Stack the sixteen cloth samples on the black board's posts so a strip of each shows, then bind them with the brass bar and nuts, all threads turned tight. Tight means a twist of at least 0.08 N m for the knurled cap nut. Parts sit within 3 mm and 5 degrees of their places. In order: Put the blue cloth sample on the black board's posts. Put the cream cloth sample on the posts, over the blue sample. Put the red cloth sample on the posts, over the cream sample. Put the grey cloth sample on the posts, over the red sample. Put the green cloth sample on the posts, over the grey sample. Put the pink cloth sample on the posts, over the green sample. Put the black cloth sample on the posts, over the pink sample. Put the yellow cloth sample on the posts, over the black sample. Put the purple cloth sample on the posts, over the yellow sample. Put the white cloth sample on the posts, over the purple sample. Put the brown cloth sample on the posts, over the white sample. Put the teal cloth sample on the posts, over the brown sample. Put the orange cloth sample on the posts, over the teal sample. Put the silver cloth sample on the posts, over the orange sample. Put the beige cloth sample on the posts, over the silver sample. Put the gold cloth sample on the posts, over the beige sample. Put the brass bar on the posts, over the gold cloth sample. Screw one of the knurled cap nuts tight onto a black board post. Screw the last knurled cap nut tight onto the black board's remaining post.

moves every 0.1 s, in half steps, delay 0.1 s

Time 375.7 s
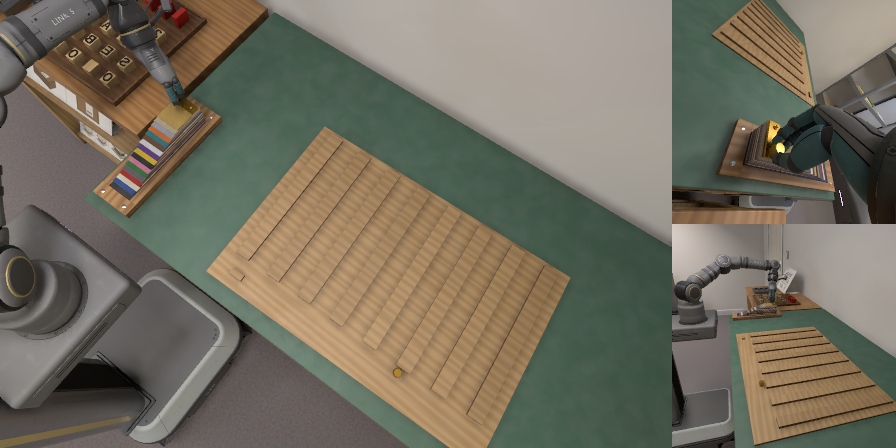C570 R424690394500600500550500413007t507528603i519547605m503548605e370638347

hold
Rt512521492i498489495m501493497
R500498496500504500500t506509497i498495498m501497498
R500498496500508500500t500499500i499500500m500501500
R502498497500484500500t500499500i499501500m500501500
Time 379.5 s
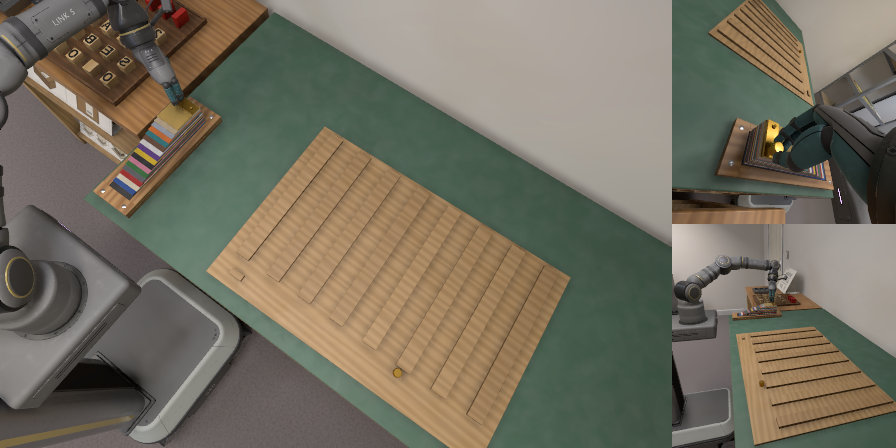C570 R424689393500600500549500413007t507529603i517549605m504547604e370639347

R504498498500504500500t506510497i500494498m500498499
R504498498500510500500t500499500i500499500m500501500
R503498499500484500500t500499500i500501500
R501500498502444501500t501499500i500502500m500502500
R500498500502406501500t501499500i500503500m500503500
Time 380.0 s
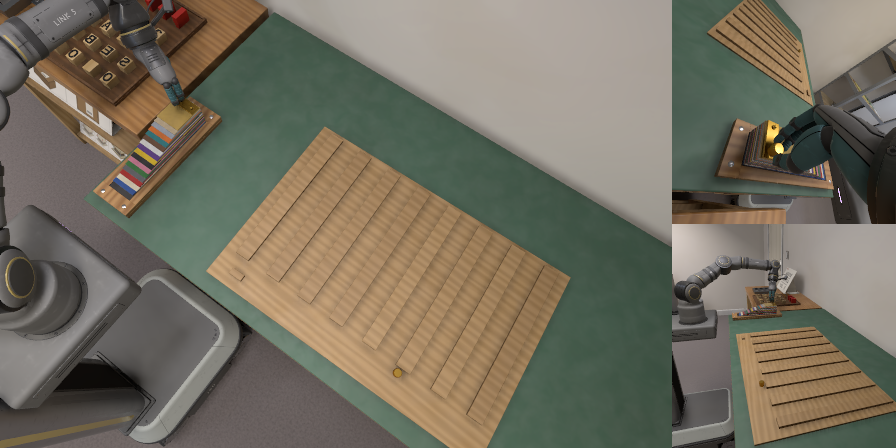C570 R424689393500600500552500414011t505527604i517550605m504549604e370639347

R498498499500392500500t501497500i500504500m501504500
R498498499498386499500t504495501i500506500m500506501
R498500499500388500500t505496501i500504500
R498500499500412500500i500502500m499504501
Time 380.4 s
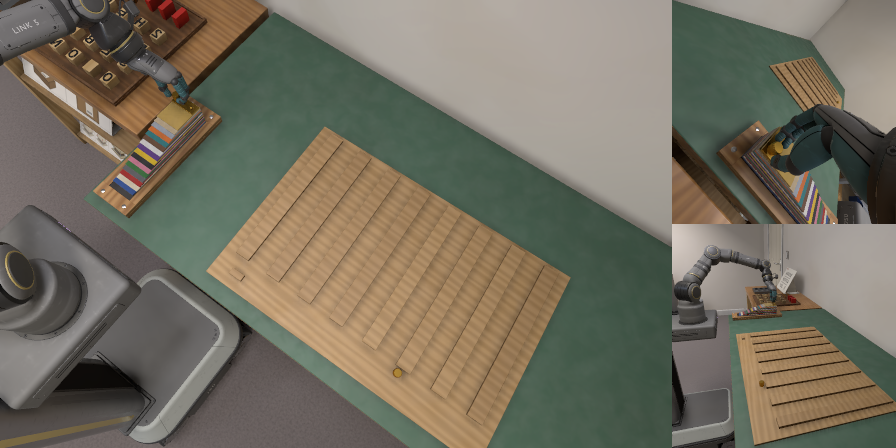C570 R424689393500600500596500470021t509523604i517556605m504555605e358622334

Rt503499500
R500500500501482498500t502500500
hold
hold
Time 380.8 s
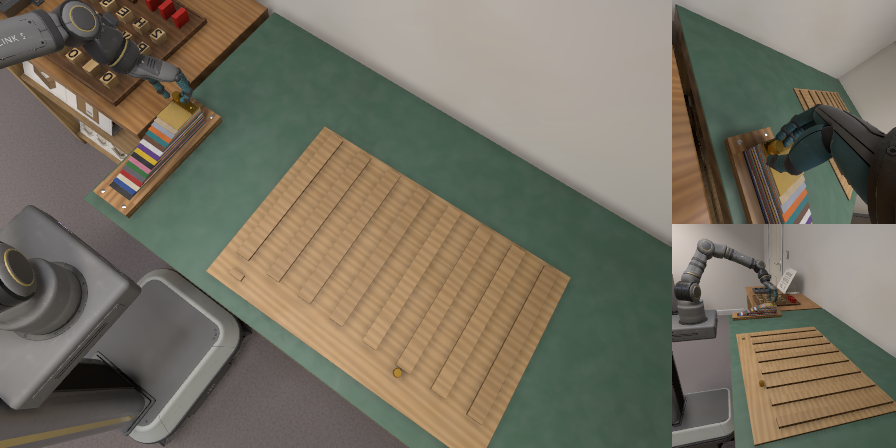C570 R424689393500600500600500492023t512522604i517557605m503556605e358618329

Rt500502500m500499500
Rt500505500i500496500m500495500
R502498501t500505500
Rt500505500i500496500m500495500
Rt500505500i500495500m500495500
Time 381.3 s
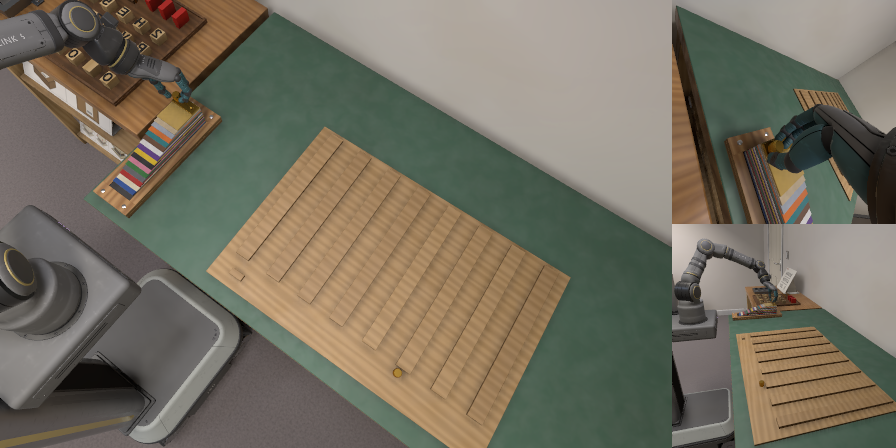C570 R424689393500600500600500492015t512526605i517554605m503552605e358618329

Rt500505500i501500500m500495500
Rt500502499i500499499m500499499
Rt501511496i500493497m500497498
Rt502517493i499487496m501495497
Ri499488497
R503500499500502500500m500494497
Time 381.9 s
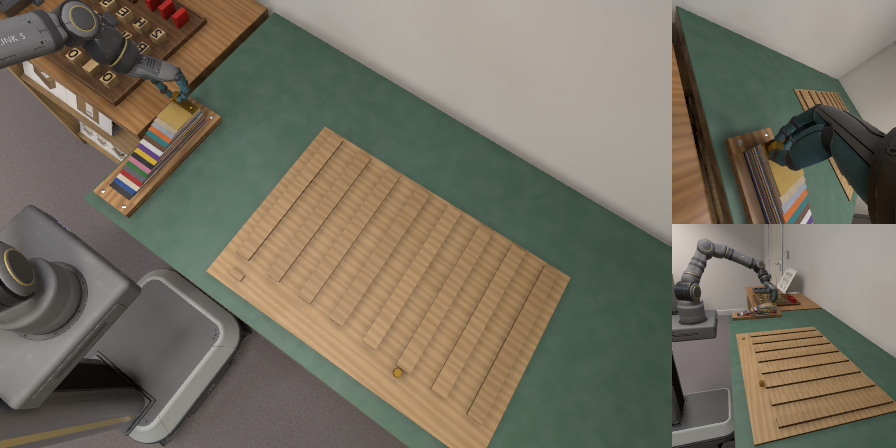C570 R423689394500600500600500492009t513530604i518552605m503550605e358618329

R503500499500526500500t502516494i499489496
R504500500500562500500
R506500499500590500500t502517493i499488495m501495498
R504500498500604500500t504518493
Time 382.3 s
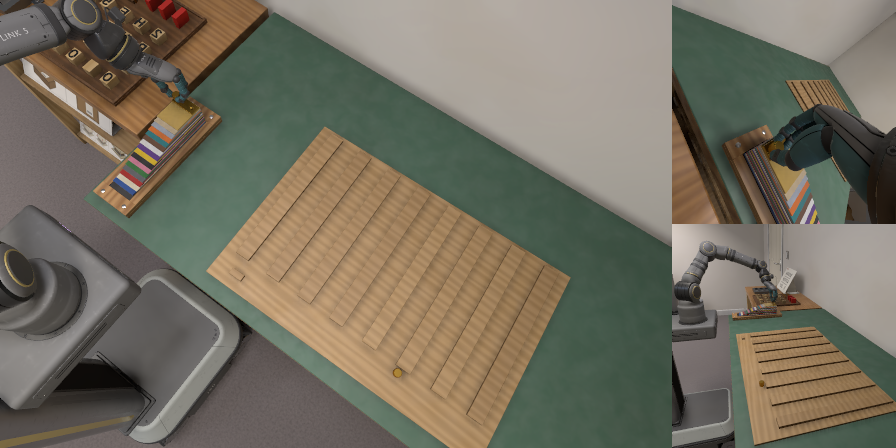C570 R424689394500600500596500471008t511529604i518551605m503549604e358621332

R505500496499608502500t506521491i499488495m501494497
R502500497499606502500t508523490i499487495m500493497
R503500495499582502500t510523490
Rt513522491
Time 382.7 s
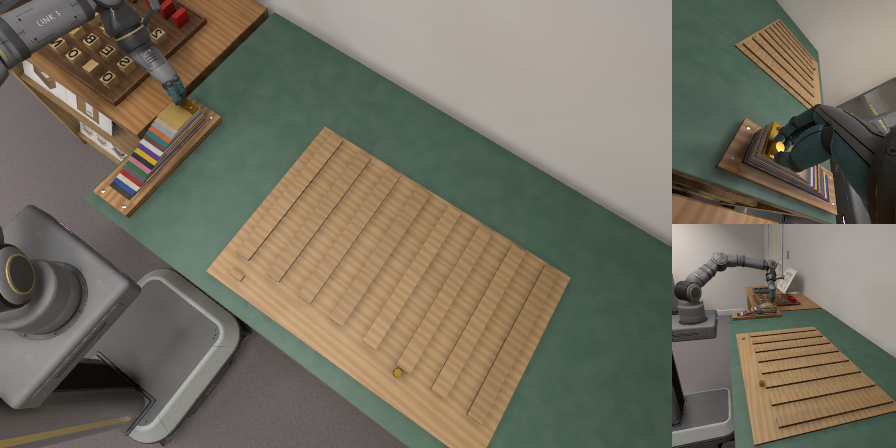C570 R424690394501600500555500417006t505531603i518549604m503549605e368637346

hold
hold
R500498496t516523490m501493497
hold
